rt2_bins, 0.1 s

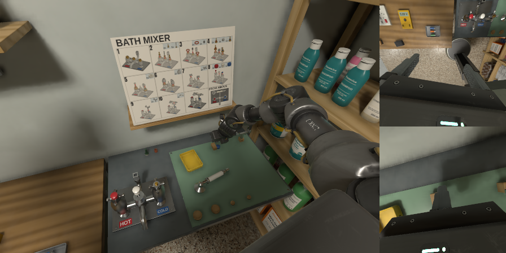R 644 -475 31, 43 -7 -90, -17 -99 0, 0. L 401 271 531, 0 0 -100, -39 -92 0, 110. Base. Head -27 43. Camera 125 -38 762, 65 -33 -69, -46 -89 0

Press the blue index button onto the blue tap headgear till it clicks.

0 126 128 124 128 128 128 254 128 128 128 128 128 128 0 128 128 128 128 128
